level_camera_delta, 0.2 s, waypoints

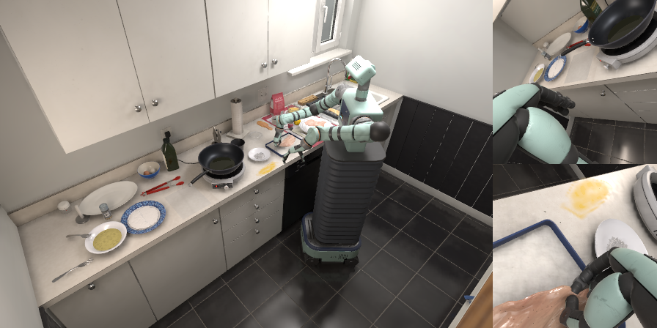R 196 1294 1832, 18 96 19, -64 26 -72, 0, tips 13 32 90, 16 43 91, 5 37 53. L 220 990 1259, 0 100 0, 100 0 -4, 81, tips 13 10 103, 18 -89 104, 3 -89 105. Base. Camera 1322, -2 62 78, 100 3 0

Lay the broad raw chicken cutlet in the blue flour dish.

R499502498500500501500t503512493i502489493m500500500 L500500500 B500500500
